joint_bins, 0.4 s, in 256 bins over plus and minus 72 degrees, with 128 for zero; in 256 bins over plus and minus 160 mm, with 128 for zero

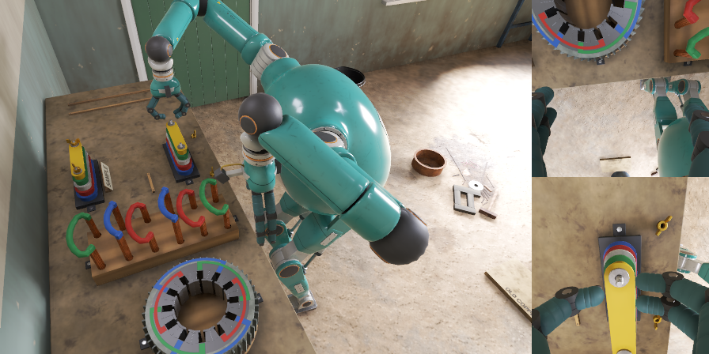R joints 142 81 -101 122 -68 80 55, 431 -201 140, 1 0 -100, -99 -17 -1, 28, tips 0 -23 130, 12 21 131, -12 21 131. L joints 127 121 -56 130 -47 113 -41, 269 357 271, 0 0 -100, 0 -100 0, 126, tips 0 75 145, 12 -74 147, -12 -74 147. Torso joints 372. Base. Camera 391 832 846, -20 -69 -70, -97 25 3

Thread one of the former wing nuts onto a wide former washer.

131 139 124 138 127 129 144 54 128 129 128 128 128 128 128 128 128 128 128 128 128 128 128 128 255 128 128 128 128 128 128 128 128 128 128 128 128 128
